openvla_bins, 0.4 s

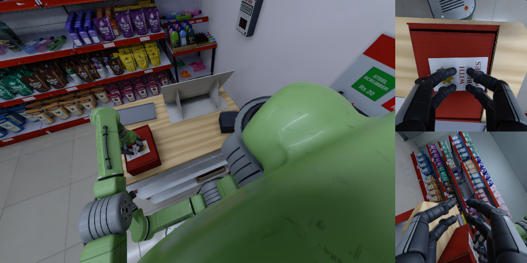R -397 224 597, -76 -58 29, 29 -71 -65, 19, tips 18 -18 146, 18 17 147, -18 17 147, -18 -17 147. L -317 87 694, 3 53 85, -91 36 -20, 17, tips 18 17 146, 18 -16 146, -18 -17 146, -18 17 146. Base. Head -41 57. Camera 1580, 0 -55 -84

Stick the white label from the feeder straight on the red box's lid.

126 150 114 128 128 128 81 128 118 127 128 138 128 128 138 128 128 118 128 127 123 121 127 126 129 102 128 142 129 128 114 128 128 114 128 128 142 128 128 128 128 128 128
